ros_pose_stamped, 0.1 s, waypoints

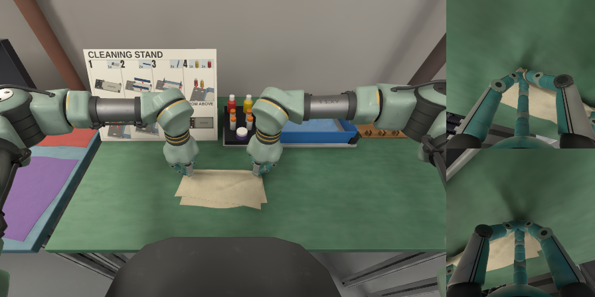R 469 -113 24, 0 -1 -100, -87 -50 0, 0, tips 0 -14 145, 6 -1 148, -4 0 147. L 465 111 24, 0 0 -100, 86 -51 0, 5, tips 0 20 144, 5 2 148, -4 5 147. Base. Head 0 48. Camera 106 0 537, 67 0 -75, 0 -100 0
right_pose: {position: {x: 0.4693, y: -0.1126, z: 0.0244}, orientation: {x: 0.865, y: -0.501, z: 0.002, w: 0.002}}
right_gripper: {position: 0.0000}
right_thumb: {thumb_x: 0.0000, thumb_y: -0.0136, thumb_z: 0.1450}
right_index: {index_x: 0.0056, index_y: -0.0010, index_z: 0.1476}
right_middle: {middle_x: -0.0044, middle_y: 0.0003, middle_z: 0.1467}
left_pose: {position: {x: 0.4655, y: 0.1113, z: 0.0236}, orientation: {x: -0.868, y: -0.497, z: 0.002, w: 0.000}}
left_gripper: {position: 0.0053}
left_thumb: {thumb_x: 0.0000, thumb_y: 0.0198, thumb_z: 0.1441}
left_index: {index_x: 0.0054, index_y: 0.0023, index_z: 0.1480}
left_middle: {middle_x: -0.0041, middle_y: 0.0049, middle_z: 0.1466}
base: {forward: 0.0000, left: 0.0000, turn_left: 0.000}
head: {pan: -0.001, tilt: 0.838}

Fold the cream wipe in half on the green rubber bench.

right_pose: {position: {x: 0.4692, y: -0.1126, z: 0.0245}, orientation: {x: 0.865, y: -0.502, z: 0.002, w: 0.002}}
right_gripper: {position: 0.0097}
right_thumb: {thumb_x: 0.0000, thumb_y: -0.0046, thumb_z: 0.1400}
right_index: {index_x: -0.0144, index_y: -0.0090, index_z: 0.1337}
right_middle: {middle_x: 0.0126, middle_y: -0.0077, middle_z: 0.1347}
left_pose: {position: {x: 0.4669, y: 0.1125, z: 0.0243}, orientation: {x: -0.868, y: -0.497, z: 0.001, w: 0.000}}
left_gripper: {position: 0.0186}
left_thumb: {thumb_x: 0.0000, thumb_y: 0.0135, thumb_z: 0.1409}
left_index: {index_x: -0.0146, index_y: 0.0103, index_z: 0.1340}
left_middle: {middle_x: 0.0139, middle_y: 0.0109, middle_z: 0.1336}
base: {forward: 0.0000, left: 0.0007, turn_left: 0.000}
head: {pan: 0.015, tilt: 0.838}
